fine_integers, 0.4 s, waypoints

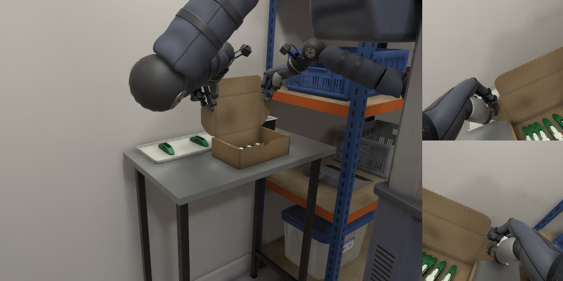R 508 -14 169, 9 31 -95, 97 19 16, 0, tips 16 40 124, 24 53 125, 7 54 124, -10 40 63, -21 39 57. L 449 213 171, 23 -23 -95, -95 -29 -16, 0, tips 15 -38 124, 23 -51 125, 6 -52 124, -10 -41 64, -21 -39 58. Base. Camera -463 558 395, 88 -34 -33, -36 -93 0
50781,-1411,16950,-18660,-23307,-4596,0,1555,4046,12359,2374,5319,12481,698,5359,12448,-982,3983,6347,-2113,3897,5687,44911,21324,17050,24337,-18459,4979,0,1489,-3836,12406,2325,-5120,12541,558,-5194,12449,-995,-4060,6352,-2108,-3878,5753,0,0,0

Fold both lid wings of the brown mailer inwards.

50466,-1449,16983,-19930,-21758,-4418,0,1730,5800,11602,2196,4546,12170,601,4590,12052,-974,3983,5858,-2073,3974,5323,44680,21325,17088,25294,-16583,5048,53,1697,-5695,11706,2033,-4045,12103,510,-4403,12042,-990,-4052,5923,-2008,-3978,5453,-9,1,2
